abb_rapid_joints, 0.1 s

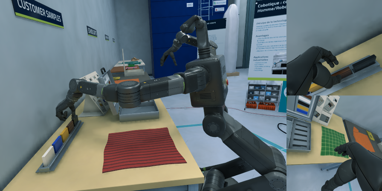R joints -9 110 59 130 -79 85 -124, 361 -271 1093, 0 0 -100, 100 0 0, 96, tips 15 -12 123, 21 106 124, 4 106 125, -13 107 122, -28 104 102. L joints 93 55 -80 62 70 -57 47, 677 466 896, 13 -22 -97, -85 -53 0, 28, tips 15 -25 125, 24 -68 126, 7 -68 125, -10 -40 66, -21 -39 60. Torso joints 201. Base. Camera -142 1075 1245, 47 -84 -26, -88 -47 -7
T_ROB_R: MoveAbsJ [-8.6,109.9,58.9,129.8,-78.6,85.4,-123.9], vmax, fine, tool0;
T_ROB_R: g_MoveTo 96.0;
T_ROB_R: Set_thumb [15.0,-12.0,123.1];
T_ROB_R: Set_index [21.1,105.6,124.2];
T_ROB_R: Set_middle [4.0,106.3,125.3];
T_ROB_R: Set_ring [-12.5,106.7,121.6];
T_ROB_R: Set_little [-28.2,104.4,102.2];
T_ROB_L: MoveAbsJ [93.4,55.3,-80.3,62.4,70.1,-57.3,47.4], vmax, fine, tool0;
T_ROB_L: g_MoveTo 28.1;
T_ROB_L: Set_thumb [14.9,-25.2,124.5];
T_ROB_L: Set_index [24.0,-68.3,125.7];
T_ROB_L: Set_middle [6.5,-68.2,125.3];
T_ROB_L: Set_ring [-9.7,-40.2,66.0];
T_ROB_L: Set_little [-21.2,-38.9,59.8];
Set_torso [201.3];
Set_base [0.0,0.0,0.0];

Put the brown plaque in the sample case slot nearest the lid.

T_ROB_R: Set_thumb [14.9,-12.0,123.1];
T_ROB_L: MoveAbsJ [93.1,55.3,-80.3,62.6,69.9,-57.0,47.6], vmax, fine, tool0;
T_ROB_L: g_MoveTo 28.3;
T_ROB_L: Set_thumb [15.2,-25.3,124.4];
T_ROB_L: Set_index [23.5,-67.8,125.8];
T_ROB_L: Set_middle [6.5,-67.9,125.6];
T_ROB_L: Set_ring [-9.8,-40.2,65.9];
T_ROB_L: Set_little [-20.9,-39.0,59.9];
